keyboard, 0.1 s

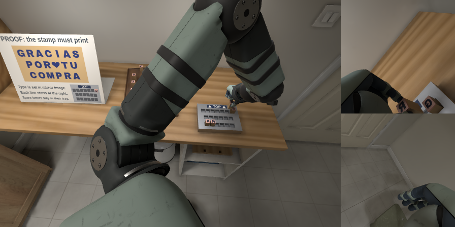R 472 379 -178, 0 100 0, 98 0 20, 81, tips 13 -10 103, 18 89 104, 3 90 105, -11 90 102. L 254 491 405, 1 100 1, -5 1 -100, 5, tips 12 -27 104, 13 -51 105, 6 -38 52, -8 -36 47. Base. Head 58 54. Camera 581, 0 81 58, 100 0 0

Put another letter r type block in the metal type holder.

L> a1 f8 s1 x5
